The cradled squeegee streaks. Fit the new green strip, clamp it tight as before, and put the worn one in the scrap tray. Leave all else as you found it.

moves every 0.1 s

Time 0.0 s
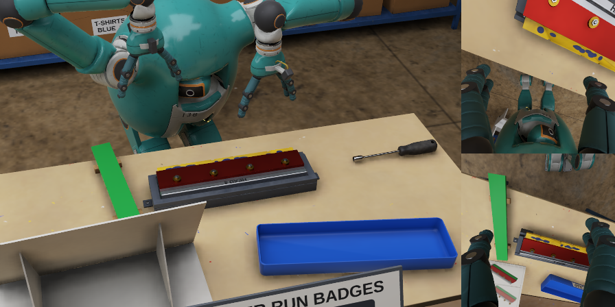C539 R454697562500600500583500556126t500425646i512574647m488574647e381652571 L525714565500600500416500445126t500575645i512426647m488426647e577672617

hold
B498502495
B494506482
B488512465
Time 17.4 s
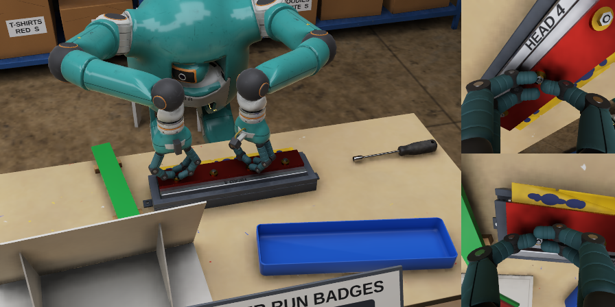C539 R470739524500600500589500546000t500490629i512502627m488511631e407685565 L515739534500600500416500555001t500511629i512490631m488497628e559692594

R498500498499450500500t500505496i500502501m500493496 L498500500499451500500t500493495i500508495m500501499
R499500498499446500500 L498500500499446500500t500495496i500507496m500498501
R499500498499446500500t500507495i500501501m500492496 L498500499500445500500t500493495i500508495m500498501
R499500497499446500500t500508494i500499500m500491495 L498500498500445500500t500492494i500509495m500501500
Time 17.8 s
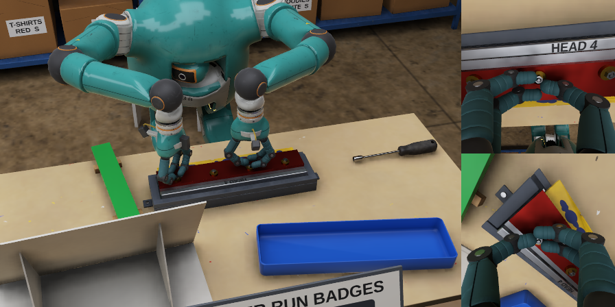C539 R470739523500600500531500595000t500490629i512503627m488511631e407686564 L514739535500600500402500480000t500511629i512490631m488498627e559691594

R500500497500446500500t500510493i500497499m500490495 L498500498499446500500t500491493i500510494
R500500497499446500500t500511492i500497498m500489494 L499500497499446500500t500489493i500511494m500503499
R501500498499445500500t500512491i500497498m500487493e502502499 L499500497500445500500t500488492i500512493m500503498
R501500498499445500500 L500500497500445500500
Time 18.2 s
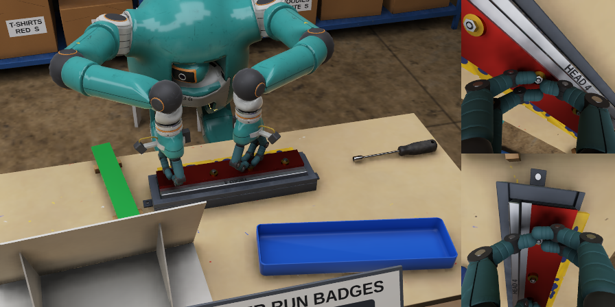C539 R470739522500600500451500587000t500490630i512501626m488511631e408688564 L513739534500600500447500415000t500511629i512490631m488500626e557690593

R501500498499446500500t500514491i500496498m500486493 L501500497499445500500t500487491i500515492m500504498
R502500499499446500500 L501500497499445499500m500504499
R502500499499445500500 L502500497500446500500
R502501500499445500500t500514490i500496498m500484492 L502501497500446500500
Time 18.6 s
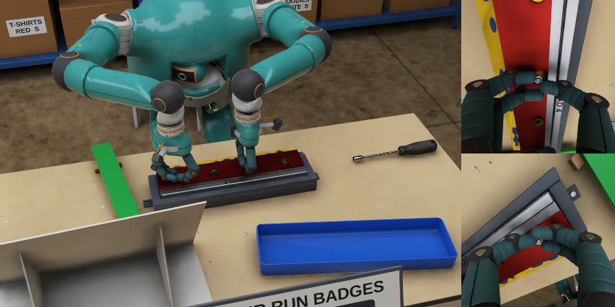C539 R471738521500600500403500524000t500490630i512500627m488511631e409690563 L513739533500600500526500404000t500510629i512490631m488501627e556690593

R502501500499446500500e503500499 L503501497500445500500
R502501500500446500500 L503501498499445500500
R502501501499445500500 L503501498499445500500
R501501501499446500500 L503501499500446500500e500493502
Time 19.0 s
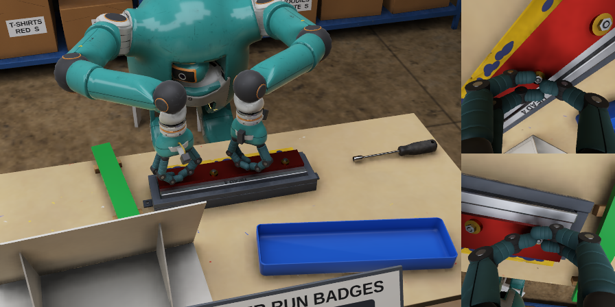C539 R472738522500600500417500445000t500490630i512499627m488511632e410691563 L514739532500600499589500454000t500510629i512489631m488501627e556689593

R501501501499447500500 L503501499500447500500
R500501501500455500500 L503501499500455500500
R500501501500466500500t500511492i500497498m500488494 L503501500500466500500t500490494i500513494
R500501500500480500500t500504497i500499499m500496498 L502501500500480500500t500496498i500505498m500501499
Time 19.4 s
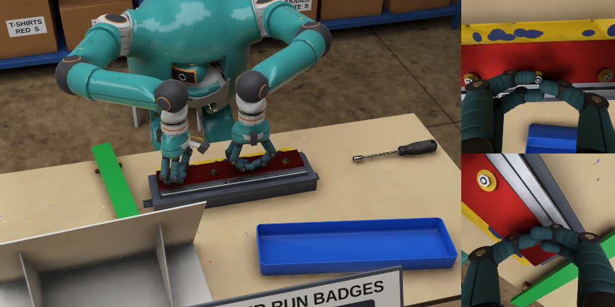C539 R473738522500600500469500405000t500490630i512499627m488511632e410692562 L515739532500600500598500519000t500510630i512489631m488501627e556686594

R499501500500492500500t500499500i500501500m500501500 L501501500500492499500t500501500i500499500m500499500
Rt500498500i500502500m500502500 Lt500503500i500498500m500498500
R500499499t500496500i500504500m500504500 L501499499500500500500t500504500i500496500m500497500
R500495499t500495500i500505500m500505500 L500494499t500505500i500495500m500495500
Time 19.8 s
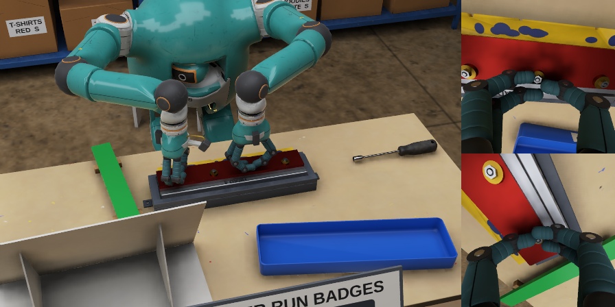C539 R472738522500600500476500403002t500488630i512501627m488512632e410692562 L515739532500600500596500526002t500513630i512487631m488499627e556686594

R500491500500502500500i500508502m500503500 L500490501t500503500m500491502
R498492502500512500500t500490500i500516503m500510500e496492503 L502492503500502500500t500510500i500490500m500483503
R497496505500524500500t500485500i500521502m500515499 L505497505500504500500t500514500i500486499m500479503
R496498506500537500500i500518502m500511499 L507499508500506500500i500489499m500482502
